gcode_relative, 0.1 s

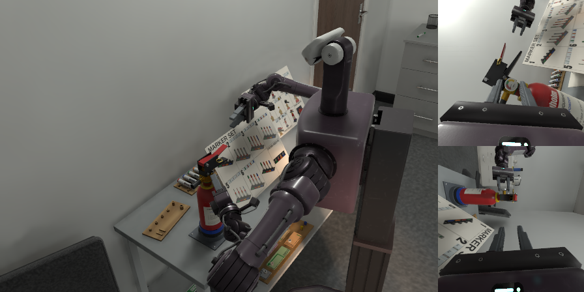R 446 -200 345, 19 97 -14, -8 15 98, 27. L 399 78 271, 65 -73 20, -9 -33 -94, 37. Base. Camera -82 1002 1084, 37 -75 -54, -91 -41 -7

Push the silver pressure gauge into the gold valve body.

T2 G91 G1 X-6.7 Y7.3 Z-2.4
